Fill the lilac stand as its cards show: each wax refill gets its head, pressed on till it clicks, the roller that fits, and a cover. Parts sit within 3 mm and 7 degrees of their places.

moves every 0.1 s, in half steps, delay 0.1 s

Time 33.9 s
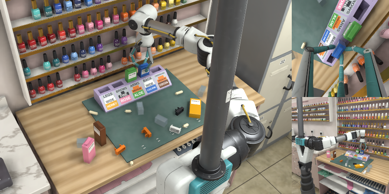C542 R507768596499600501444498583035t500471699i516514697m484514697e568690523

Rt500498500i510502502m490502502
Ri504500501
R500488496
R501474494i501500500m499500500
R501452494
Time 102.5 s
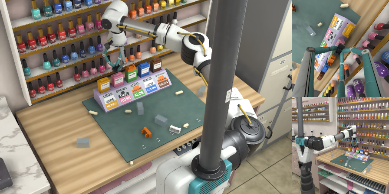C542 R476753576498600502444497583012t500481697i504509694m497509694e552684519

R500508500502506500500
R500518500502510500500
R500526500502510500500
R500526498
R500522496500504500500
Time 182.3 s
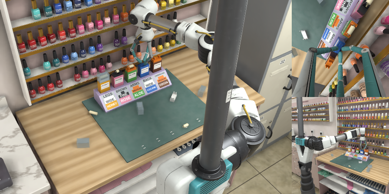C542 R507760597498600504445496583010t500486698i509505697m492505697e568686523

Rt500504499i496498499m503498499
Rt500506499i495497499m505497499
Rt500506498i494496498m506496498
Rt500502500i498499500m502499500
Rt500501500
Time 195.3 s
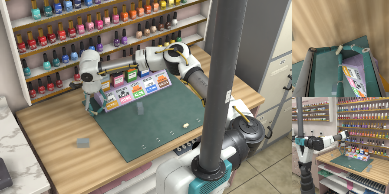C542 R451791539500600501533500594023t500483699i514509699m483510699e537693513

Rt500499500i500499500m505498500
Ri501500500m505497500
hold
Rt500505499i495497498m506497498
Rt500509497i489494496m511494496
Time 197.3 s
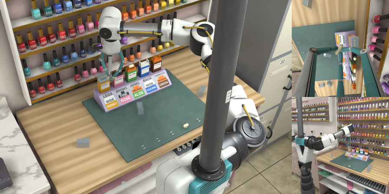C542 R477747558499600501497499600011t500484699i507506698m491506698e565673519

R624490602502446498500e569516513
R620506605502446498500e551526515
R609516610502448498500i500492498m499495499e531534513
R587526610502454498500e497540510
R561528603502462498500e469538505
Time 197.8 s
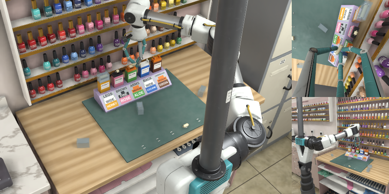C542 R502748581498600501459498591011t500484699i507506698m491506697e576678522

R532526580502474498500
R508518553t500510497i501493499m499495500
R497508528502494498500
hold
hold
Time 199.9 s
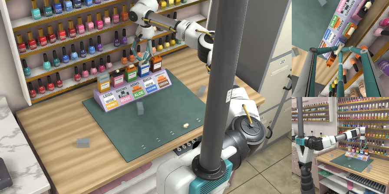C542 R507758596498600502443497582011t500484699i507506697m491506698e567685523

hold
hold
hold
Rt500508498i501495500m499496500
Rt500503499i500498500m500499500
Rt500499500i501500500m499500500
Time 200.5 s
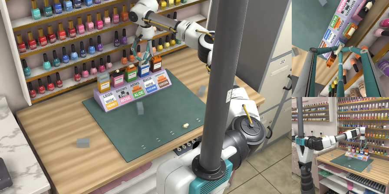C542 R507758596498600502443497582012t500484699i507507698m491506698e568685523

Rt500499500i501500500m498500500
Rt500498500i502501500m497501500
Rt500498500i503501500m497501500
Rt500497500i504501500m497501500
R500496496t500499500
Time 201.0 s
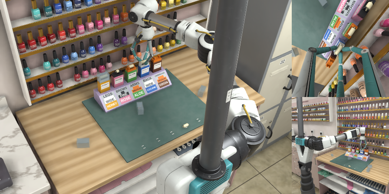C542 R507758596498600502443497582019t500480699i510508698m488508698e568685523

R500494496i504502501m497501501
R500482496i505502501m497501501
R500466496i505501501m497501501
R503446492m498501501
R508436485502494500500i502500501m498501501
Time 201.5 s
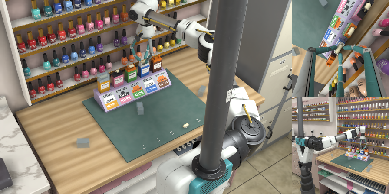C542 R507754596498600502443497582026t500480699i516510699m484510699e568684522

R527446459500478500500e558468500
R548466431500458500500
R571492399500440498500
R585514378500428498500
R591530367500420498500e663518483
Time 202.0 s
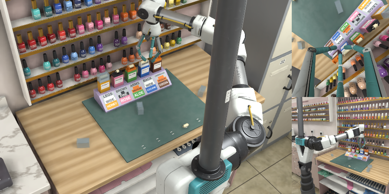C542 R517748582498600503420497560027t500480699i518510699m483510700e592679522

R593540363498418498500e652524474
R593548363498418496500e640534467
R591554365498418496500e629540461
R589558367498418496500e621548457
R588560369496420498500e614546450
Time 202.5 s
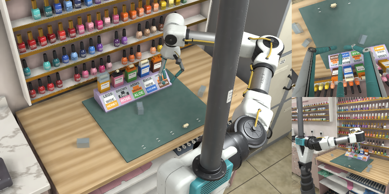C542 R537759554499600503400499504027t500480699i518510699m483510700e623686515

R588566371496422498500
R586572376496424498500
R576576387498432498500
R565574404498442498500
R543562432498460498500
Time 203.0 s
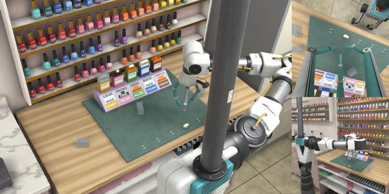C542 R555775529499600501412500453027t500480699i518510699m483510700e644696503

R525548458498476500500
R510528481
R503512492500496500500
hold
hold
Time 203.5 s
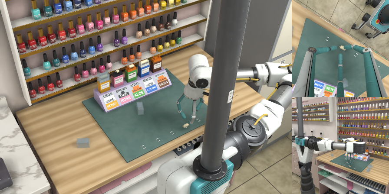C542 R559781524499600500418500443027t500480699i518510699m483510700e647699500

hold
R500512498500502498500
R500526498
R500538498
R500540498500502500500
R500534498
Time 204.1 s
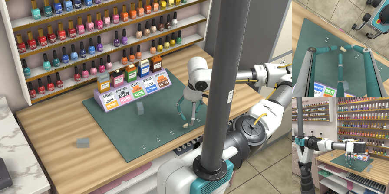C542 R559786524500600500417500444027t500480699i518510699m483510700e646700501

R500524498t500502500i498499500m503498500
Rt500505500i496498500m505497500
Ri496498500
Rt500505500i496498500m504498500
R500498496t500503499i496498499m504498499
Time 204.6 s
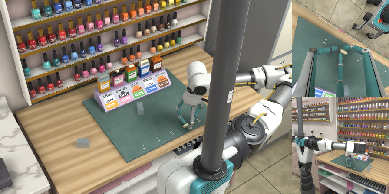C542 R559790525500600500417500445018t500485699i514508699m487507700e646701501

Ri497498499m504498499
R500496496t500502500i496498499m504498499
R498484498t500501500m504498499
R498466502
R489440523t500499501i498500500m500501500
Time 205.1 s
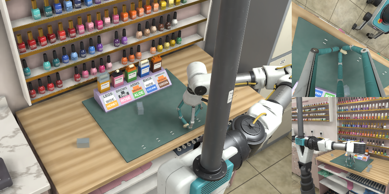C542 R559789524500600500417500445012t500489699i512506699m489505699e646700501

R481420550e482476516
R469408585502500502500m500502500e465464528
R460408612m501501500
R452414630504500502500i498500500m502501500
R449420637504500502500
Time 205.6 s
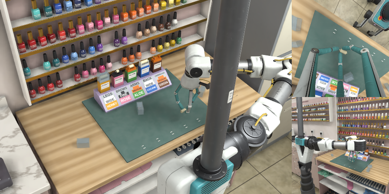C542 R553773540499600501417499445014t500487700i512507700m487507700e638693507

R447426641504500504500i497500500e415464547
R447432643504502504500i497499499m503499499e409464547
R444438645e397464545
R442442647506502503500e385468544
R440448646506500503500e371474543
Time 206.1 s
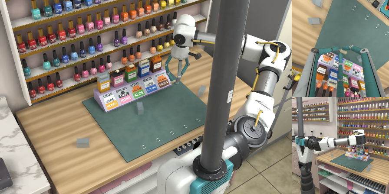C542 R541758571497600501416498445014t500487700i512506700m488507700e617685517

R438456646506500505500i497500499e355484535
R439466638m504499499e342496531
R445478623e335504521
R456490590
R470498559504502500500m504499499
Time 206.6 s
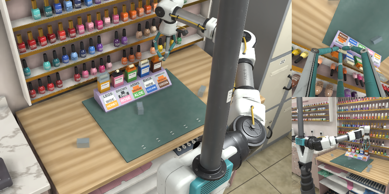C542 R528751601494600502417497445014t500487700i512507700m488507700e584683523

R483500528i496499499
R495500512m504498499
hold
hold
hold
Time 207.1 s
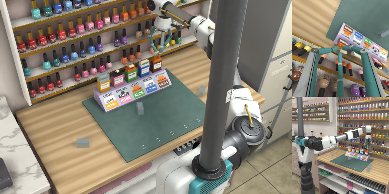C542 R525752607494600504416497446013t500487700i512506700m488506700e576684524

R501498494i496499498
Rm504500498
hold
Ri495500499
Rm505500499
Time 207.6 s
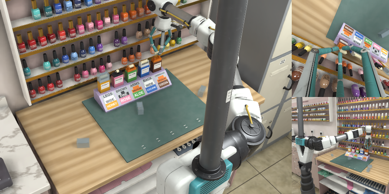C542 R525752607494600504416497446013t500487700i512506699m488506699e577684524

hold
hold
R501502494504498500500m505500499
R501508494506498503500
R501512492i495499499
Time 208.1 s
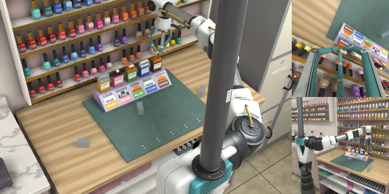C542 R525752607494600505416498445013t500487700i512507699m488507699e579684524

R501514492504498502500
R499514494
R498514496
R500510496i494499498
R500510496
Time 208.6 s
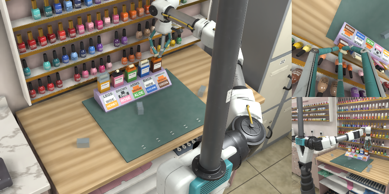C542 R525756607493599507417498444013t500487700i512507700m489507699e582686524

R500506496
R500506496
hold
hold
Rm506499500
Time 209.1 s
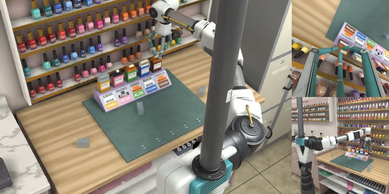C542 R525758607493599507417498444013t500487700i511507699m488507699e582687524

hold
Ri495499499m506499499
hold
hold
Rm506499498
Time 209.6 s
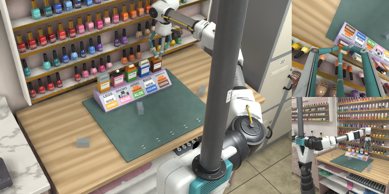C542 R525757607493599507417498444013t500487700i511507700m488506700e582687524

Rt500495500i499501499m502502498
Rt500492500i502503499m498504498
Ri503504499m497505498
Ri504503500m497504499
Rm496501501
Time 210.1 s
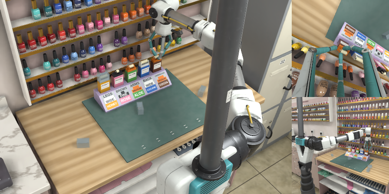C542 R525758607493599507417498444024t500480700i514510699m486511698e582687524

Ri503500501
R500488496t500495500i507502501m493502501
R499476494t500489500i511505501m490505501
R505462490500504500500t500490500i510505500m490505500
R518452486500510502500
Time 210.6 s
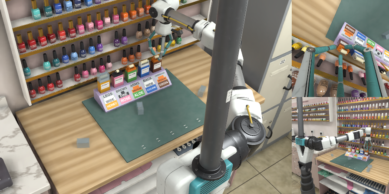C542 R525756607493599507417498444044t500471700i525514700m476515700e583686524

R545458475498524502500e547478497
R577478460496540502500
R604502447494556503500
R625528437492566503500
R632546434491572505500
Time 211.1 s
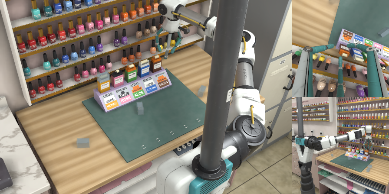C542 R539751601493600507406496467052t500468700i528516700m472517699e604684521

R632558432492572503500
R630566433492572503500e628536453
R626574435492570503500e616538448
R613578442492564503500e598536450
R596582450492554501500
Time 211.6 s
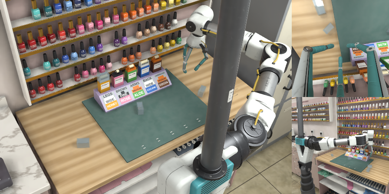C542 R567765587493600505402492520052t500468700i528516700m472517699e633692510

R571572461494540501500
R543558474496524500500
R522536486498512500500
R509518493
hold
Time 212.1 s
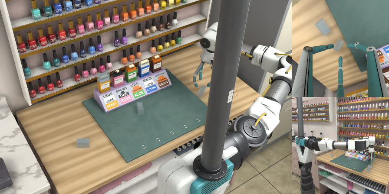C542 R579779581494600503410493542052t500468700i528516700m472517699e640696506

hold
hold
hold
R496512498
R496528498
R496542498
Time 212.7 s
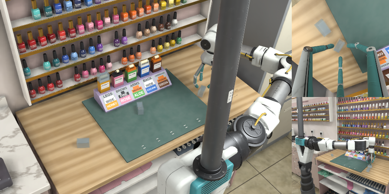C542 R580780581494600503410493542052t500468700i528516700m472517699e640697506

R498544498
R498536496
R498524496t500504500i497499500m502499500
Rt500509500i492496500m507496500
Rt500511500i489494500m510494500
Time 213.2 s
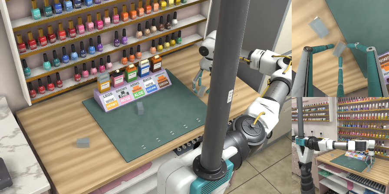C542 R579789581494600503410493542048t500471700i527515700m473516699e639698507

Rt500506500i495497500m508495500
Rt500501499i500500499m504497500
Rt500509497i490494497m508494497
Rt500525492i472483489m525484490
Rt500538485i457474478m541475478
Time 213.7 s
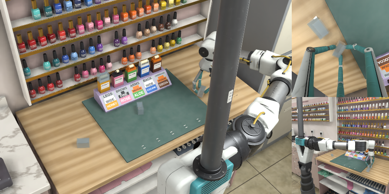C542 R579789581494600503410493542031t500477699i517512699m482512699e639698507

R500494498t500543481i460471476m540472476
R500484498t500536485i483475488m520476487
R496470498t500528490i493477494m510479493
R480446496500504500500t500524492i499479497m504480496
R460424498500510500500t500522493i502481498m500482497
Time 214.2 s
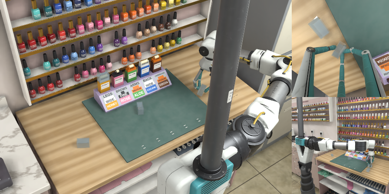C542 R579786581494600503410493542018t500477699i504511695m494511695e639698506

R428410498498518500500t500522493i504482498m497484498e459466528
R401402502498524498500t500521494i506484499m495485499
R381406503498528498500m494486499
R371410504498530498500t500523493i505483498m495485498
R366418508498532498500i505484499
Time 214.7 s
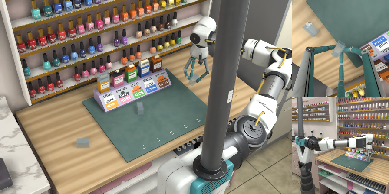C542 R561768582495600503417494556019t500475699i505509696m493509696e627689514

R362422511498532498500
R360430515498532498500t500525492i505483498m497484498e369456538
R359434517498532500500e362456532
R359440523500530500500
R362448532500530498500t500526492
